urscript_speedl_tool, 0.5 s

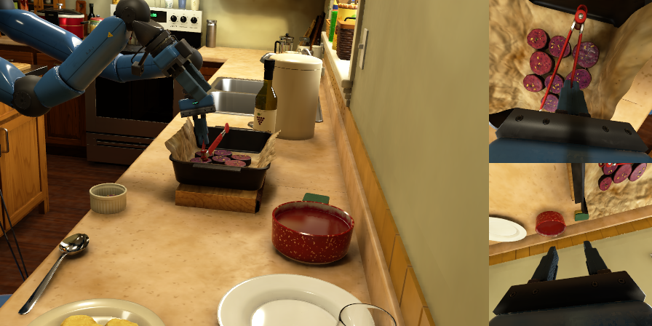R -80 252 1196, 70 71 -1, 10 -7 99, 50. L -85 443 1439, 24 95 -20, -97 24 -2, 3. Camera 1478, 2 33 94, 100 -7 0

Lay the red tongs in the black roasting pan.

speedl(in_tool([0.000, 0.000, 0.000, 0.00, 0.00, 0.00]), a=5) # right
rq_move(119) # right
speedl(in_tool([-0.012, 0.016, 0.057, -0.02, -0.01, -0.02]), a=5) # left
rq_move(186) # left
